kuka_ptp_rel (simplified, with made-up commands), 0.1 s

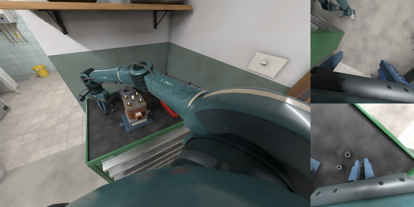R joints 88 13 -106 39 -78 78 -95, 631 -168 22, 0 0 -100, 87 50 0, 14. L joints 1 116 14 107 119 -96 21, 351 416 275, 0 0 -100, 0 100 0, 110. Torso joints 489. Base. Head -46 42. Camera 87 -60 464, 52 -53 -67, -72 -70 0

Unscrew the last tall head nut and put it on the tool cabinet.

R: PTP_REL {A1 0.02, A2 0.05, A3 0.00, A4 0.08, A5 0.00, A6 -0.01, A7 0.04}
R: GRIP(7.7)
